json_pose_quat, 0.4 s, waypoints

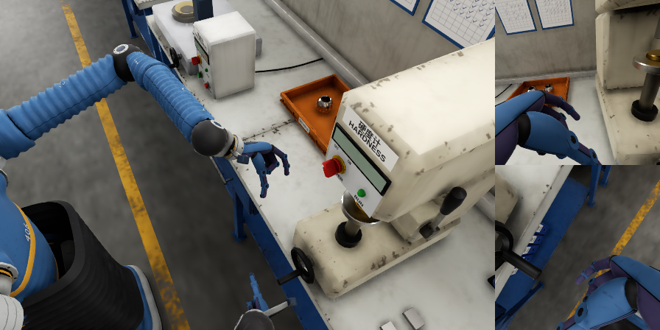R 629 -396 30, 27 83 -48, 0 -50 -87, 61, tips 15 -12 143, 15 94 142, 6 34 80, -9 31 71. L 778 -211 237, 21 -53 -82, -94 -35 -1, 56, tips 15 8 141, 15 -91 142, 7 -35 81, -9 -32 70. Camera 473 -651 1020, 27 54 -80, 89 -45 0
{"right": {"position": [0.629, -0.396, 0.030], "rotation": [0.494, -0.858, 0.070, -0.119], "gripper": 0.061, "thumb": [0.015, -0.012, 0.143], "index": [0.015, 0.094, 0.142], "middle": [0.006, 0.034, 0.080], "ring": [-0.009, 0.031, 0.071]}, "left": {"position": [0.778, -0.211, 0.237], "rotation": [0.166, 0.784, -0.543, 0.251], "gripper": 0.056, "thumb": [0.015, 0.008, 0.141], "index": [0.015, -0.091, 0.142], "middle": [0.007, -0.035, 0.081], "ring": [-0.009, -0.032, 0.070]}}

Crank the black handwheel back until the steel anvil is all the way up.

{"done": true}
